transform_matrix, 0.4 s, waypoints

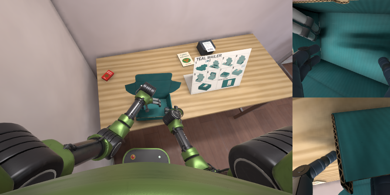R 452 -176 812, 53 15 -83, -11 99 11, 16, tips 0 -15 142, 12 19 145, -12 17 144. L 464 -48 853, 3 -45 -89, -4 89 -45, 111, tips 0 79 139, 12 -48 147, -12 -48 147. Base. Head 0 64. Camera 95 1 1746, 44 0 -90, 0 -100 0
right matrix: -0.838 -0.115 0.534 0.452 -0.038 0.988 0.152 -0.176 -0.545 0.107 -0.832 0.812; gripper: 0.016; thumb: 0.000 -0.015 0.142; index: 0.012 0.019 0.145; middle: -0.012 0.017 0.144
left matrix: -0.999 -0.040 0.026 0.464 -0.048 0.891 -0.452 -0.048 -0.005 -0.453 -0.892 0.853; gripper: 0.111; thumb: 0.000 0.079 0.139; index: 0.012 -0.048 0.147; middle: -0.012 -0.048 0.147
base: 0.000 0.000 0.000
head: -0.001 1.117

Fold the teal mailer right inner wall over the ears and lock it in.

right matrix: -0.838 -0.115 0.533 0.453 -0.043 0.988 0.146 -0.178 -0.544 0.099 -0.833 0.812; gripper: 0.000; thumb: 0.000 -0.010 0.142; index: 0.012 0.012 0.144; middle: -0.012 0.012 0.144
left matrix: -0.998 -0.028 0.052 0.487 -0.047 0.915 -0.401 -0.149 -0.036 -0.403 -0.915 0.916; gripper: 0.110; thumb: 0.000 0.064 0.145; index: 0.012 -0.063 0.147; middle: -0.012 -0.063 0.147
